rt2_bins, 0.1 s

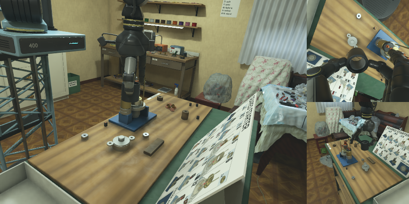R 621 -51 231, -1 3 -100, -42 91 3, 53, tips 0 -41 166, 30 95 176, 0 36 164, -30 99 175. Base. Camera 913 -564 426, -35 86 -38, 91 41 10

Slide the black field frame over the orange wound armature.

0 120 146 138 128 128 129 190 128 128 128 128 128 128 128 128 128 128 128 128 128 128 128
